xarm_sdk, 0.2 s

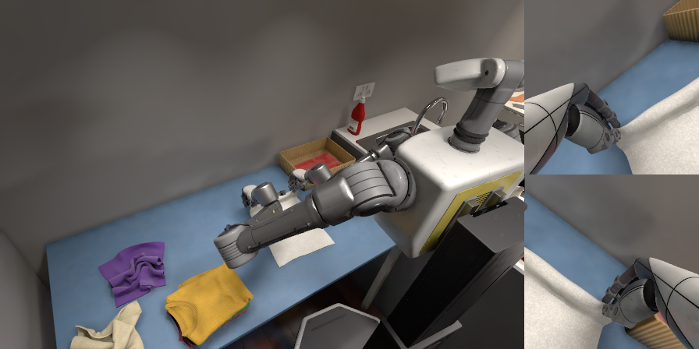R 609 69 63, 10 1 -99, 99 13 11, 0, tips 18 46 133, 25 62 136, 7 60 135, -11 55 132. L 588 293 63, 11 1 -99, -99 -10 -11, 0, tips 18 -47 132, 24 -63 135, 6 -62 134, -11 -58 132. Base. Camera -290 688 1081, 68 -33 -66, -40 -92 5
right.set_servo_cartesian([609.0, 69.2, 63.3, 174.0, 0.0, 97.3])
right.set_gripper_position(0)
right.move_thumb(17.9, 45.9, 133.2)
right.move_index(24.9, 61.6, 136.1)
right.move_middle(6.5, 60.0, 134.8)
right.move_ring(-10.9, 54.7, 131.5)
left.set_servo_cartesian([588.0, 292.8, 62.9, -173.8, 0.0, -84.4])
left.set_gripper_position(0)
left.move_thumb(18.1, -46.9, 132.5)
left.move_index(24.5, -62.9, 135.2)
left.move_middle(5.8, -62.1, 134.5)
left.move_ring(-11.0, -57.8, 131.6)
base.move(0.0, 0.0, 0.0)

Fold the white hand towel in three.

right.set_servo_cartesian([591.0, 68.1, 67.4, 173.2, -0.2, 97.0])
right.move_thumb(19.9, 67.4, 123.6)
right.move_index(22.4, 45.9, 129.6)
right.move_middle(5.9, 54.2, 132.2)
right.move_ring(-11.0, 54.6, 131.5)
left.set_servo_cartesian([572.4, 291.5, 66.8, -172.5, 0.1, -84.9])
left.move_thumb(20.1, -65.5, 124.3)
left.move_index(22.5, -48.9, 129.9)
left.move_middle(5.7, -55.8, 131.6)
